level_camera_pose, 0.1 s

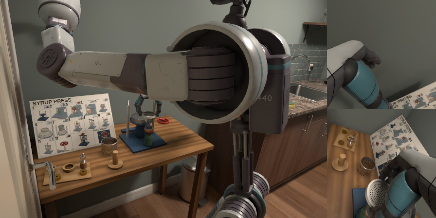R -43 470 1111, 0 100 0, -100 0 -1, 70, tips 22 11 153, 30 102 155, 6 101 154. L -466 87 1133, 0 100 -1, 56 -1 -83, 119, tips 21 14 152, 30 -130 154, 6 -130 154. Base. Camera 705, 3 37 93, 100 -8 0
R489618528500600500400500499070t500500500i500500500m500500500 L383522533500600499556499417119t500500500i500500500m500500500 B500500500

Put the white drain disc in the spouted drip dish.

R487613534499600501401499515055t501514499i500491499m500495499
